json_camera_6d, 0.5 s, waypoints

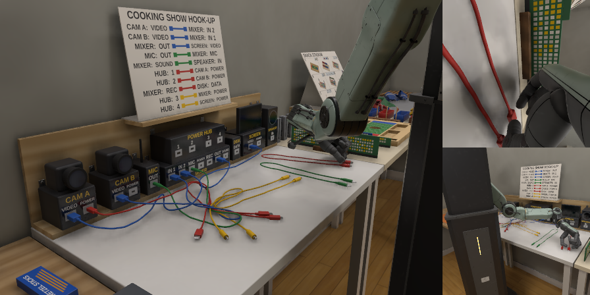R 461 47 1343, 66 74 -13, 43 -23 87, 12, tips 22 34 128, 23 78 131, 8 53 90, -13 49 80. Base. Camera 426, -1 -96 -27
{"arm": {"position": [0.461, 0.047, 1.343], "rotation": [-0.616, 0.634, 0.468, 0.428, -0.229, 0.874], "gripper": 0.012, "thumb": [0.022, 0.034, 0.128], "index": [0.023, 0.078, 0.131], "middle": [0.008, 0.053, 0.090], "ring": [-0.013, 0.049, 0.080]}, "base": [0.000, 0.000, 0.000]}

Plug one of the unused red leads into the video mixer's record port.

{"arm": {"position": [0.462, 0.051, 1.344], "rotation": [-0.617, 0.633, 0.468, 0.428, -0.230, 0.874], "gripper": 0.008, "thumb": [0.022, 0.038, 0.128], "index": [0.023, 0.073, 0.131], "middle": [0.008, 0.053, 0.090], "ring": [-0.013, 0.049, 0.080]}, "base": [0.000, 0.000, 0.000]}
